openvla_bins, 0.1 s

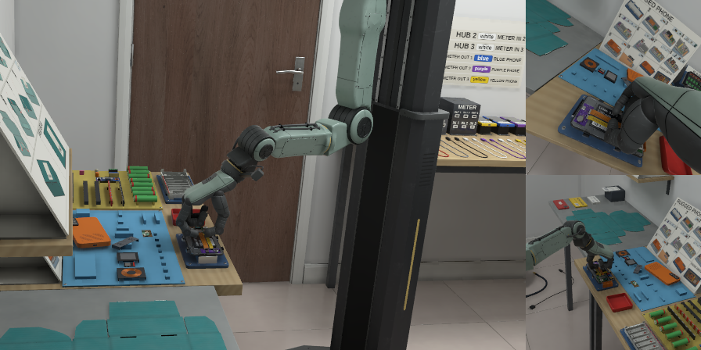R -147 150 1776, -7 98 19, -98 -3 -19, 2, tips 22 41 129, 24 72 131, 8 52 88, -13 49 78. Camera 705, 9 -95 -29

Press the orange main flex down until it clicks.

127 128 127 129 124 130 2 128 127 127 128 128 128 128 128 127 128 128 127
